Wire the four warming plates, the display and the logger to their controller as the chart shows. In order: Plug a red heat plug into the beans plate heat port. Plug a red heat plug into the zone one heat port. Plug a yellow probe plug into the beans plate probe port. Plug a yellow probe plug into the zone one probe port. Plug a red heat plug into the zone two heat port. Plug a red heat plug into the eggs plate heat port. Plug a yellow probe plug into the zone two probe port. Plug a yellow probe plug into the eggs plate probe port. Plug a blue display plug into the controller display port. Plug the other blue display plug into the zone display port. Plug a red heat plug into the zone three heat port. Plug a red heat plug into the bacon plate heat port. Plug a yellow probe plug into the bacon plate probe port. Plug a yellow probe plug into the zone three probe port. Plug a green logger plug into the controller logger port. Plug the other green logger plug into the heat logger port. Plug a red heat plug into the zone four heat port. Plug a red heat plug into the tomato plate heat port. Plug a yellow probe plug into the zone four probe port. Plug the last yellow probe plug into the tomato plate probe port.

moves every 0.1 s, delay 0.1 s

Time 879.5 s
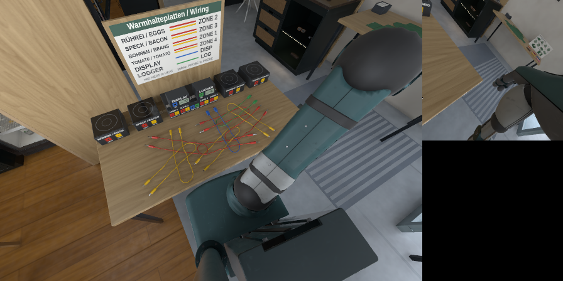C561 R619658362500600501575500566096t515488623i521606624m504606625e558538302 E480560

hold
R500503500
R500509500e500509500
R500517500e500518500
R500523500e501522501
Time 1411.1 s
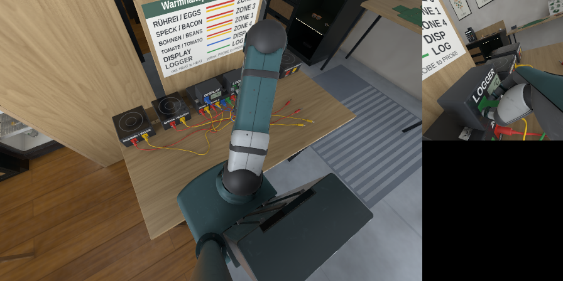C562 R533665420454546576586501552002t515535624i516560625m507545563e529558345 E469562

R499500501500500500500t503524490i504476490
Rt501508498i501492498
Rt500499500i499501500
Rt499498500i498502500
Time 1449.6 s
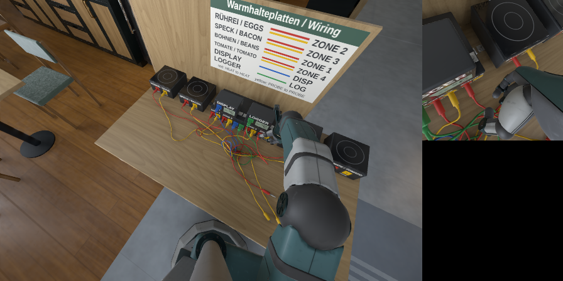C562 R561670340444581518583557500013t517527606i517567607m506544574e538572252 E608562

R498498498496468497500
R498498498497467497500
R498498498497467497500
R497498497496468498500
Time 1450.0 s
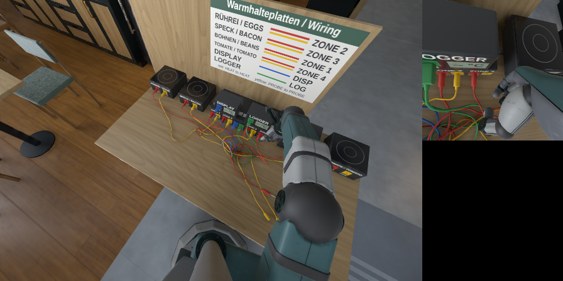C562 R561669337448584485576553537013t517527606i517567607m506544574e539576254 E608562

R497499497496468498500
R497498497497467498500
R497498497497468499500
R497498497497468499500
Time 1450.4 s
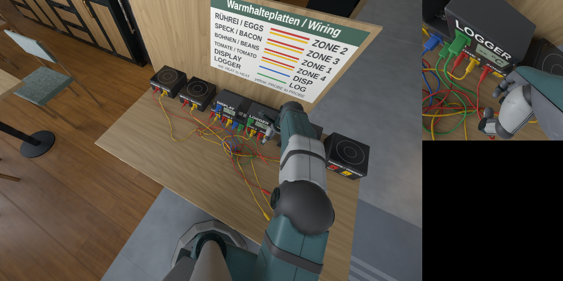C562 R560669335465584458551554567013t517527606i517567607m506544574e539580256 E608562

R497499496497468499500
R496499495497468499500
R496498495497467500500
R496498495497467500500
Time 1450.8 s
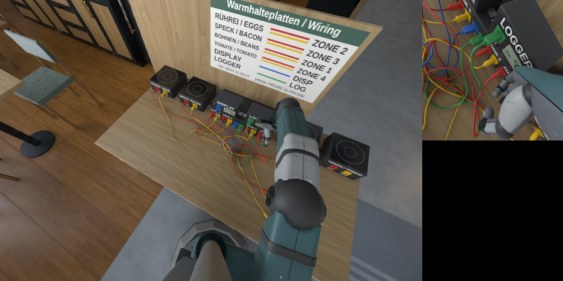C562 R560668332494582443509557581013t517527606i517567607m506544574e537583258 E608562

R497499495498468500500
R497499494498468500500
R496498493497468501500
R496498493497468501500
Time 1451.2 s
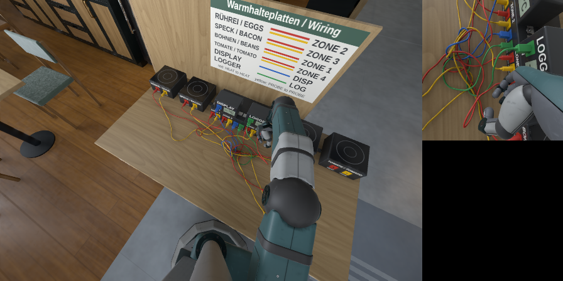C562 R559667331520580444474560576013t517527606i517567607m506544574e536582258 E608562

R497498493498467501500
R498498492498467502500
R497498492498468502500
R497498492498468502500
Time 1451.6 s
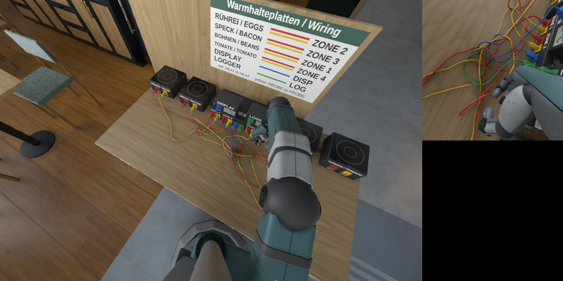C562 R559667328544579457440561552013t517527606i517567607m506544574e533579257 E608562

R498498492498467502500
R499498492498467503500
R499498492497468503500
R499498491497468503500
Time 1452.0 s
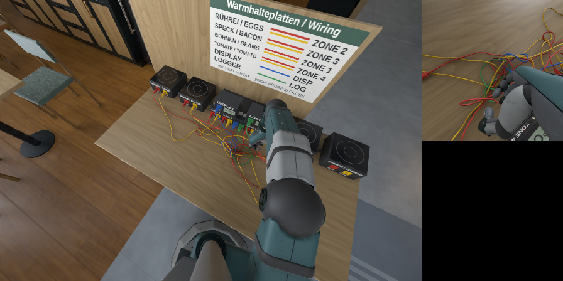C562 R559666325558580484420560509013t517527606i517567607m506544574e531573255 E608562

R499498491498468504500
R500498492498468504500
R500498492498468504500
R501498491499468505500
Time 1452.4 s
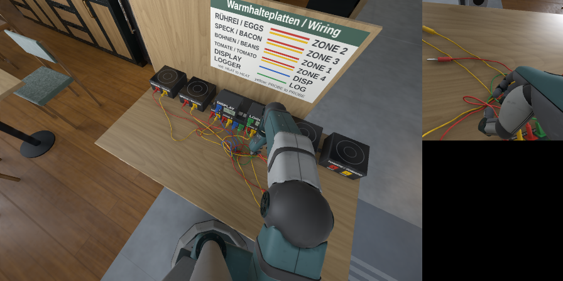C562 R558665323556583507421555473013t517527606i517567607m506544574e531569253 E608562

R501497492499468505500
R501497492498470505500
R501498493498472505500
R501499495499478504500
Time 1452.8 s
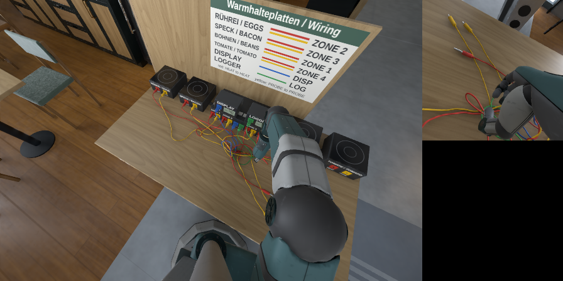C562 R558664320538587531443548434013t517527606i517567607m506544574e531564249 E608562

R501498497500485503500
R500499498
R500500499500498500500
hold
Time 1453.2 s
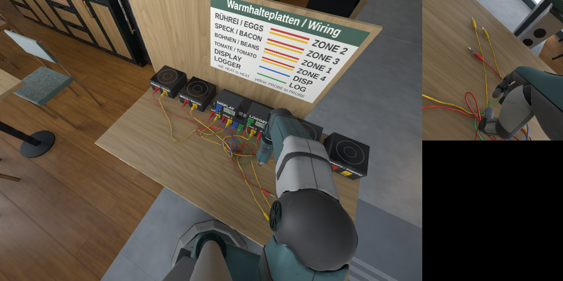C562 R558664319528588537455546424013t517527606i517567607m506544574e532563248 E608562

R500500500
B501500501
B510500507
B525500519
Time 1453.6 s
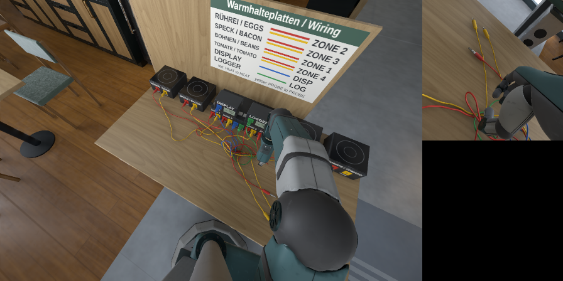C562 R558664319528588537455546424013t517527606i517567607m506544574e533563248 E608562

B538501528
R502500499 B542501531
R499500500 B537501527
B523500517
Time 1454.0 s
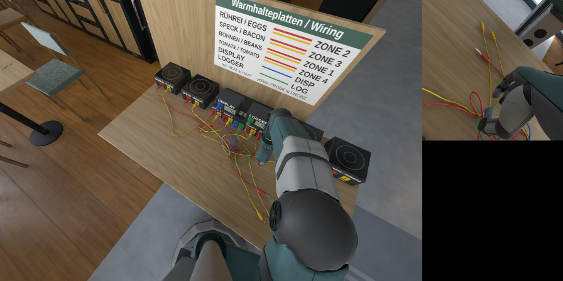C562 R558664319528589537455546424013t517527606i517567607m506544574e532563248 E608562

R499499500
hold
hold
hold
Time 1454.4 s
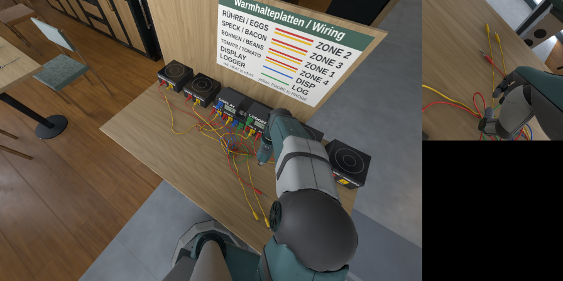C562 R558664319528588537455546424013t517527606i517567607m506544574e532562248 E608562

R501500500
hold
hold
hold
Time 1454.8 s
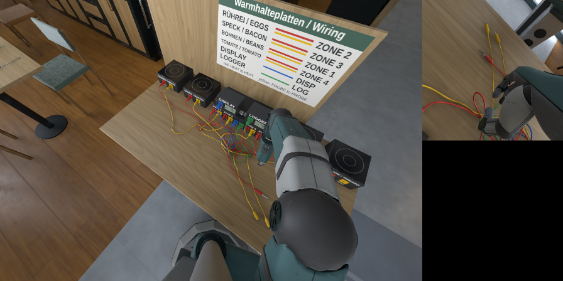C562 R558664319528589537455546424013t517527606i517567607m506544574e532563248 E608562

R496501491496500501500
R492501481492499502500
R487502470487499504500
R483504462482499505500
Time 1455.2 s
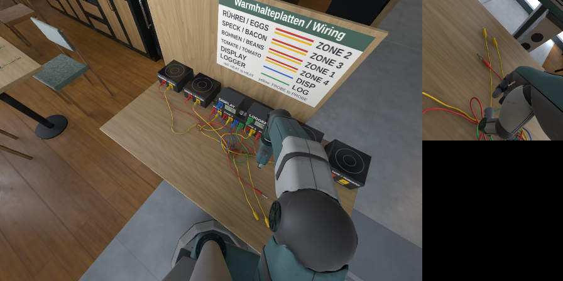C562 R556665313526592530455539420013t517527606i517566607m506544574e531562248 E608562

R482506458480499505500
R482510458480499505500
R484519463482499505500
R488529472486499504500
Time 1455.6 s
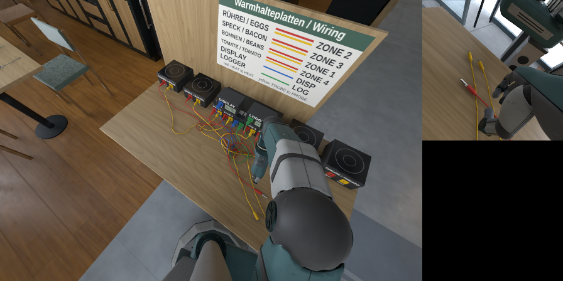C562 R547669294518598503454512412013t517527606i517566607m506544574e530564250 E608562

R493535483492499502500
R497535491496500501500
R499528496
R500519499
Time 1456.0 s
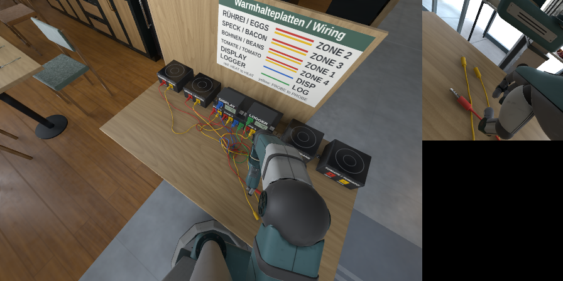C562 R545682287516598492455500411013t517527606i517566607m506544574e530571254 E608562

R500509500
hold
R500500500
hold
R501500499t500504500i500496500
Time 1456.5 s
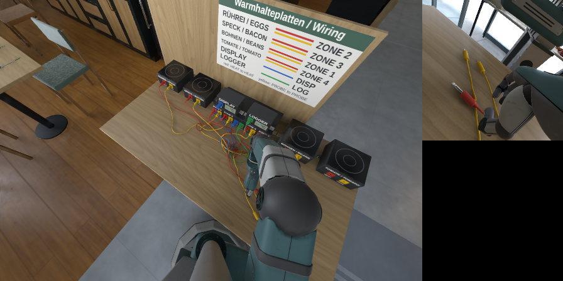C562 R545687287516598492455500411013t517527606i517566607m506544574e531575256 E608562

R507501495500502500500t500504499i500496499m500500499
R515503491500504500500t500503500i500497500m501500500
R522505488500506500500t501505498i501495498m500500499
R524506486500507500500t500500501i500499501m500500501
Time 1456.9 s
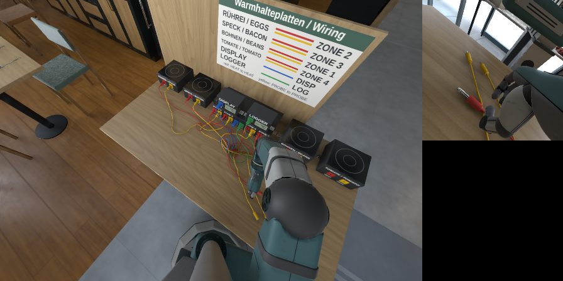C562 R549688284515598492451500413008t517531606i518563607m506543574e533575255 E608562

R519508488500506500500t501504498i501495498m500500499
R512511492500504500500t500498501i500502501m500500501
R505514497
R500515500
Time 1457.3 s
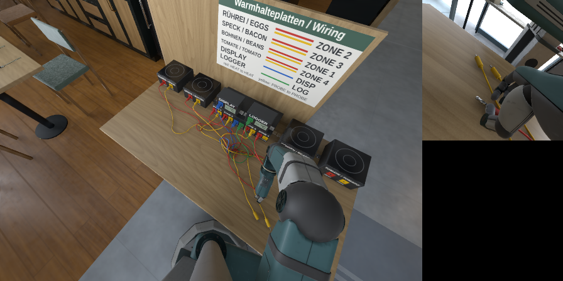C562 R557692280514599490444500417004t518533605i518561607m506543574e540576254 E608562

R496510503500499500500
R493505505500498500500
R491501506500497500500
R490501506501497500500i499500500
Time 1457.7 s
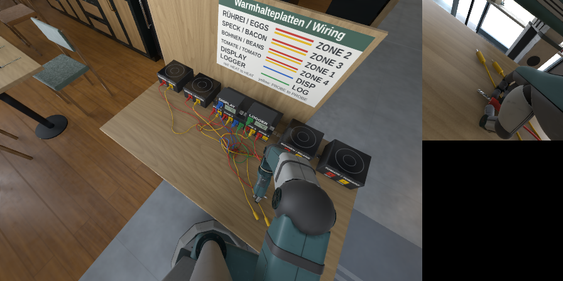C562 R554696282514598490446499416007t518531606i518563607m506543574e539580256 E608562

Rt499500501
R499502501500500500500t499502501i499499501
Rt500507498i501494498m500500499
Rt501513494i502488494m500500497
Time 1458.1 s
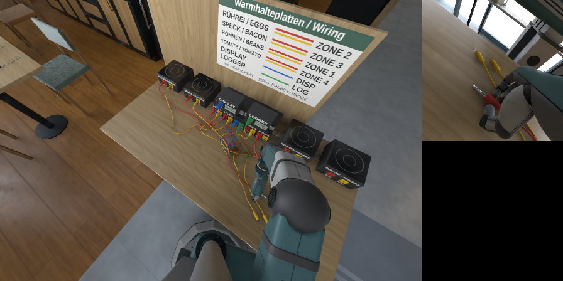C562 R553696283515598491448500415005t518533606i518562608m506543574e538580256 E608562

Rt502517491i504483491
Rt501511494i502488494m500500497
Rm500500497
R500501501500501499500t501509496i502489495m500500497
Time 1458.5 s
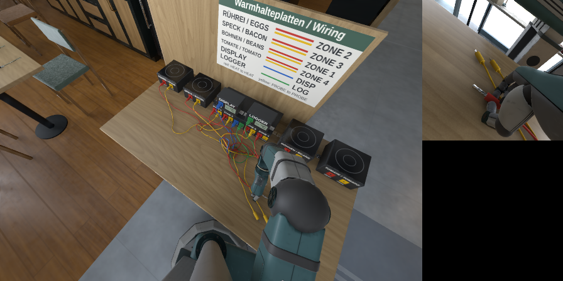C562 R553696282514598490448499415000t518538604i518560606m506543570e538580256 E608562

R500501501499504497500t501508496m500500497
R500501501496507494500t501507497i502490496m500500497
R500501501493512491500t500505498i501492497m500500497
R500502501490516488500t500504498i501493497m500500497
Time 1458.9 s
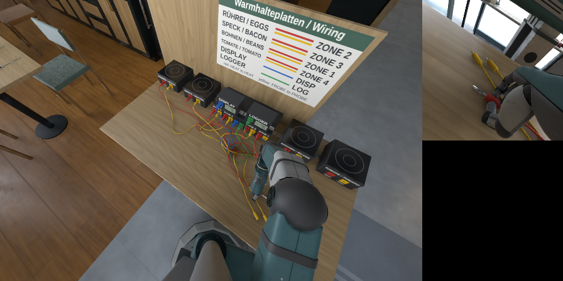C562 R553696282521596482438499421000t518537605i518560607m506543566e538583258 E608562

R500502501489517487500t500503499i501495498m500500497
R500502501489515488500t501502500i501496499m500501498
R500502501490512490500t501502500
R500502501493508493500t500504499i500495498m500501500
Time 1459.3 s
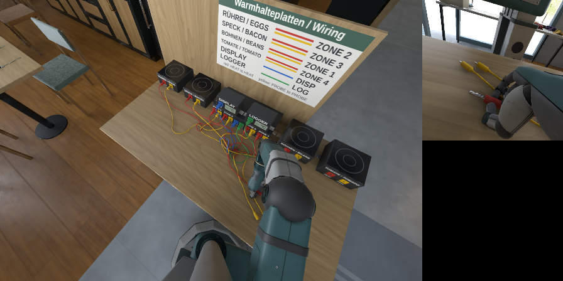C562 R554696282531587462422499437002t518536605i519560607m506544563e538592260 E608562

R500502500497504496500t501509496i501490495m500500502
Rt502516491i503485491m500500501
Rt502517491i503484491
Rm500501499
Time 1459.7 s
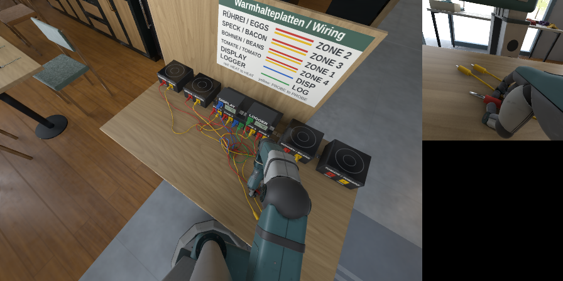C562 R554696282532585458420500440000t517537605i518559607m506544565e538593261 E608562

hold
Rm500500499
Rm500500499
hold
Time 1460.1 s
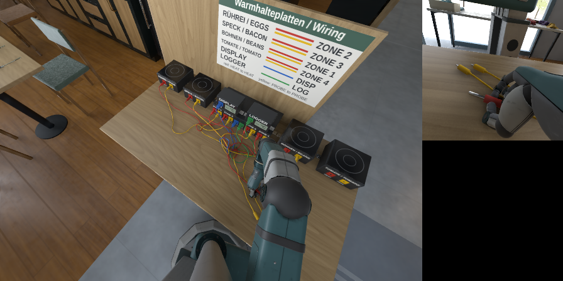C562 R554696282532585458420500440000t517537605i520559607m506545564e538593261 E608562

R499500500
R499493500
R500485499
R500482499t503513493i501487493m500500499
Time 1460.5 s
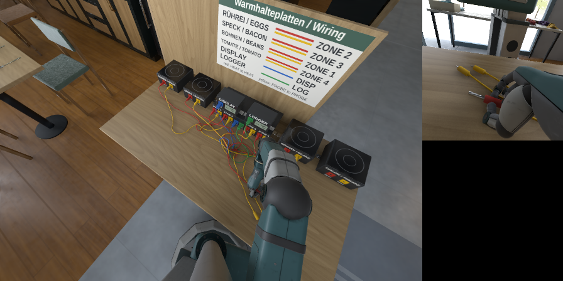C562 R554692281532585458420500440000t517537605i520559607m506545563e538590260 E608562

R500483500t502508496i500491496
R500490500499500500500t502506497i500492497
R500496500
Ri501492496
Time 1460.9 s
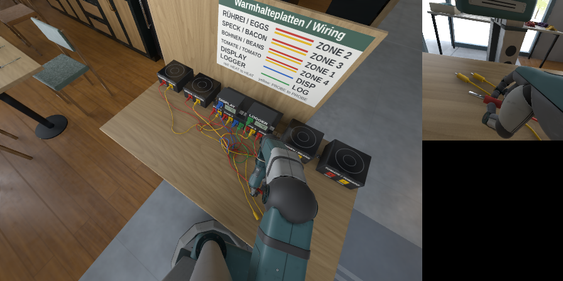C562 R554688282532585458420500440001t517536606i519559608m506545562e538587259 E608562

hold
R500499500500501499500
R500495500500504495500
R500490500501509490500
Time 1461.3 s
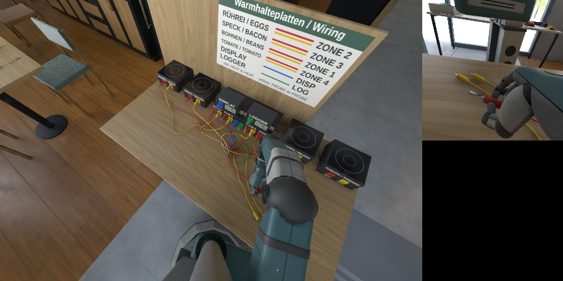C562 R554687282533584457419503442001t518536606i519559608m506545562e537586259 E608562

R501484500501515484500
R502480501501521479500
R503479501502524478500t501509495i502490494m500500501
R504482501502525478500t501511494i502489493
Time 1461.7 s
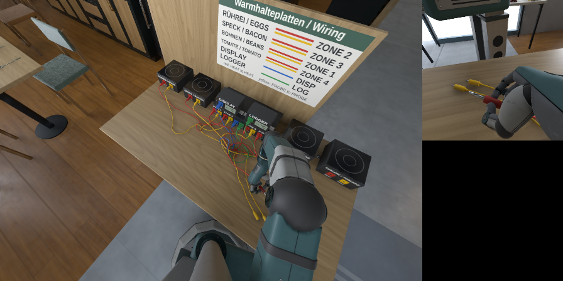C562 R555680282542575449410525463001t518536606i519559608m506545562e537581257 E608562

R505489501502526479500t501513493i502487492
R506495501502527480500t502514492i502486492
R507497501502527481500t502516491i503485491
R508498501502528482500t503517490i504484490
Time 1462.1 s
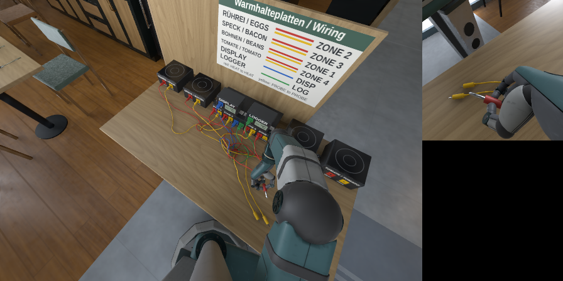C562 R557675282540563434416554500001t517536605i518559607m506545563e538574253 E608562

R509499501503529483500
R509498501503529484500t502515492i503485492
R508498500503529485500t502517490i503484490
R508498500503530485500t502515492i503485492m500500499
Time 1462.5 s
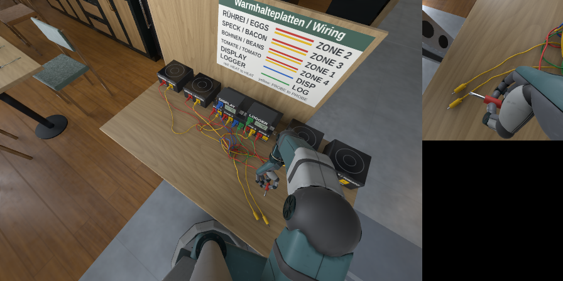C562 R560674282520557421445574539000t516537605i519559607m506545563e541569249 E608562

R508498500503531486500t503517490i503484490
R509497500503531487500t504515492i502486492
R509497499503531488500t504517490i503484490
R509497499503531488500t503515492i503486492
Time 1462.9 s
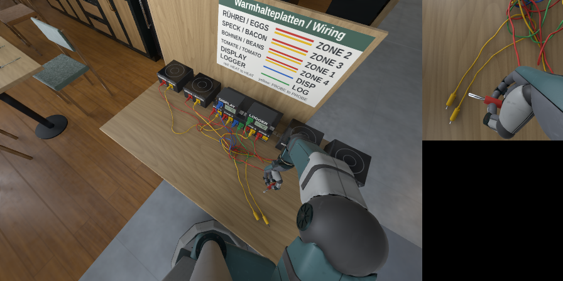C562 R562673282497558419480579558000t516537605i518559607m506545562e543566246 E608562

R508497499504532489500t503514492
R508497499504532490500t503511494i502489494
R509497498504532491500
R510497498505532491500t503507497i501493497
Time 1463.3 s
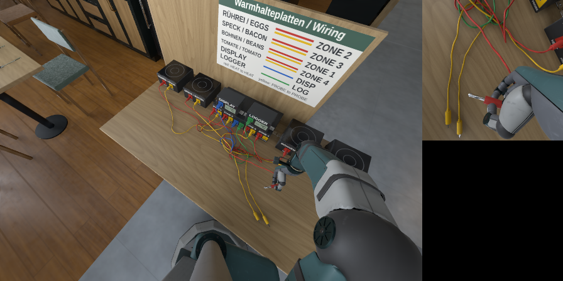C562 R565672282470565430523576561001t516536606i518559607m506545562e545560241 E608562

R511498498505532492500
R513499498505532493500
R515499499505532493500t502508496
R516499499506533494500
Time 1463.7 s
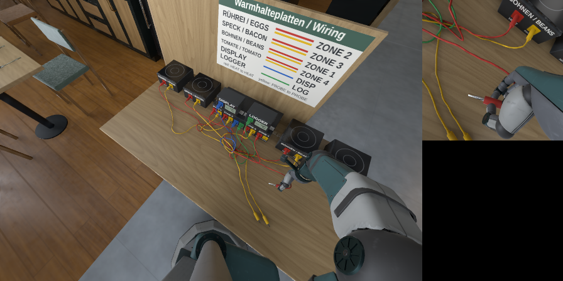C562 R570672282450574456559567546001t517536606i518559608m506545562e546555235 E608562

R516500498506533494500
R516500498506533495500
R515500498507532496500
R516500498508533496500
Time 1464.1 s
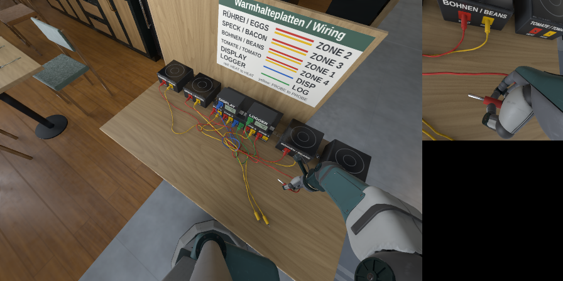C562 R577672283442582495581558512001t517536606i518559608m506545562e547550228 E608562

R516500497508533497500t502509496i502491496
R516501497508532498500i502492496
R517501498509532498500t502508496
R518502498510531498500t502509496i501491495
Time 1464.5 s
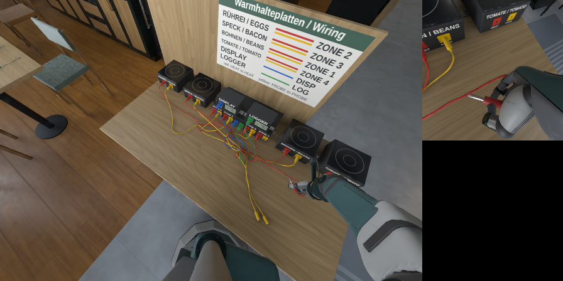C562 R585673284453582533580555478001t517536606i519559608m506545562e548548225 E608562

R521503499508526499500
R525504500506520500500
R528506501504515500500t502511494i502490494m500500501
R529507502503511500500t503513493i503488493
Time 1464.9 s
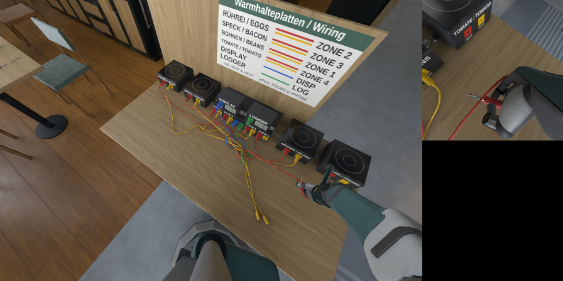C562 R595675285467578554570558459001t517536606i518558608m506545562e552550224 E608562

R529506502502508500500t503515492i503487492
R528506502502507500500t503517491i502485491
R524505502501507500500t503516491i499486492
R520504501501506500500t503512494i500490494m500500499
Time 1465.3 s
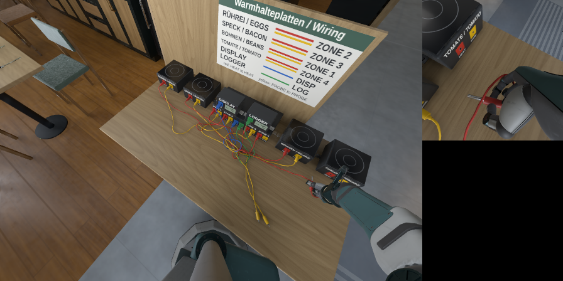C562 R607677287474577559565559452001t516536606i518558607m506545563e557555226 E608562

R512502500t503508496i502493496
hold
hold
Ri501492496
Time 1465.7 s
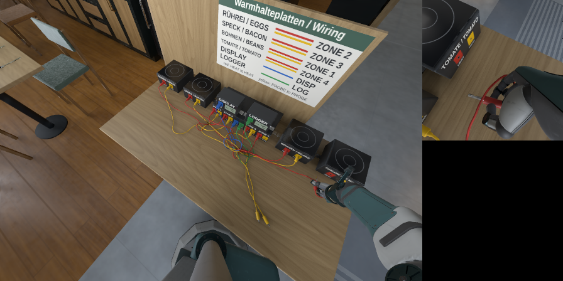C562 R610678287476576560564559451001t517536606i519559608m506545562e559557226 E608562

R499499500500499499500
R496497501499494499500
R491493501497488498500
R485489502496480497500
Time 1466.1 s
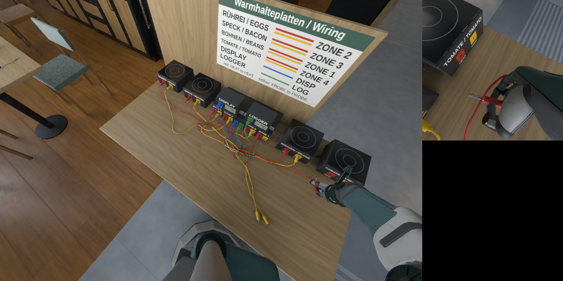C562 R609677287473577557568558454001t517536606i519559608m506545562e558556226 E608562

R480486503494473496500
R477484503494469496500
R477484503494468496500
R476485504494468496500
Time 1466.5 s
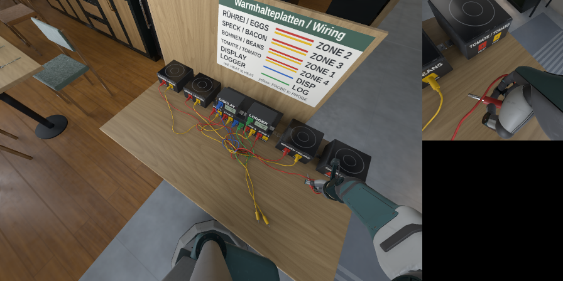C562 R598670287456584532586550487001t517536606i519559608m506545562e553551225 E608562

R475485505494468497500m500500501
R473486505494468497500
R471488505494468497500t502510495i501491495
R470489505494467497500t502509496i501492496
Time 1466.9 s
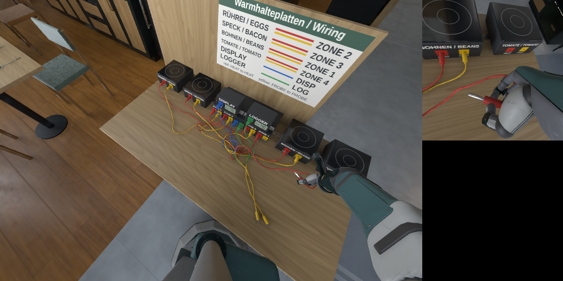C562 R588665288452588505586546521001t517536606i519559608m506545563e548548224 E608562

R470489504494468498500i501491495
R469489504495468498500t502511494i502490494
R470489504495468498500t502513493i503488493
R471490504495469498500t502515492i503486492
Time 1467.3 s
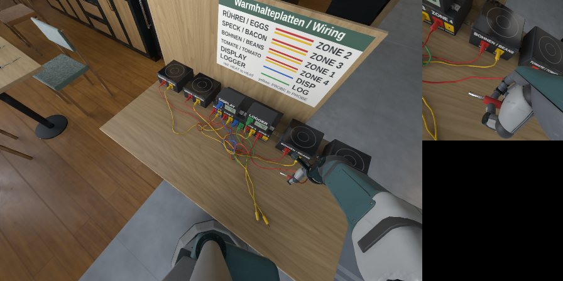C562 R576660288461589476568546557001t517536606i518559607m506545563e542545225 E608562

R473491503496472498500t502517491i502485491
R479493502497479499500t503518490i500484490
R486496502498486499500t503514492i502487492m500500499
R493498501499493499500t503512494i502489494
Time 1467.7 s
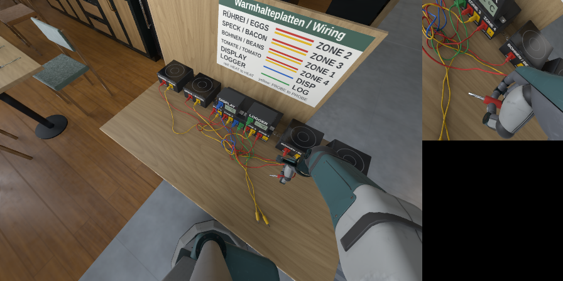C562 R566657289475588459544548576000t516536606i519558607m506545563e537543225 E608562

R498499500500498500500t502508496i501492496
hold
hold
hold
